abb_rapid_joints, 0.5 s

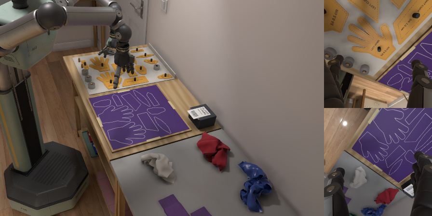R joints 125 -1 -118 80 -69 40 79, 551 31 339, 0 0 -100, 0 100 0, 126, tips 0 -75 145, 23 74 147, 0 74 147, -23 74 147. L joints 54 99 -66 130 -74 1 -73, 313 433 160, 2 -10 -99, 97 -26 4, 126, tips 0 76 145, 23 -102 130, 0 -74 147, -23 -102 130. Torso joints 788. Base. Camera 1064 -1123 1197, -19 75 -63, 94 32 10
T_ROB_R: MoveAbsJ [125.3,-1.0,-118.0,79.5,-68.7,39.7,79.3], vmax, fine, tool0;
T_ROB_R: g_MoveTo 126.1;
T_ROB_R: Set_thumb [0.0,-75.3,145.1];
T_ROB_R: Set_index [23.0,73.6,146.7];
T_ROB_R: Set_middle [0.0,73.6,146.7];
T_ROB_R: Set_ring [-23.0,73.6,146.7];
T_ROB_L: MoveAbsJ [54.5,99.0,-65.5,130.5,-74.5,1.3,-72.6], vmax, fine, tool0;
T_ROB_L: g_MoveTo 126.1;
T_ROB_L: Set_thumb [0.0,75.5,145.0];
T_ROB_L: Set_index [23.0,-101.5,130.2];
T_ROB_L: Set_middle [0.0,-74.0,146.6];
T_ROB_L: Set_ring [-23.0,-101.5,130.2];
Set_torso [788.3];
Set_base [0.0,0.0,0.0];

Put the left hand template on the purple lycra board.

T_ROB_L: MoveAbsJ [61.0,89.8,-77.1,132.2,-76.6,-8.6,-54.9], vmax, fine, tool0;
T_ROB_L: Set_thumb [0.0,75.7,144.9];
T_ROB_L: Set_index [23.0,-103.0,129.2];
T_ROB_L: Set_ring [-23.0,-103.0,129.2];
Set_base [-0.1,-0.1,0.0];
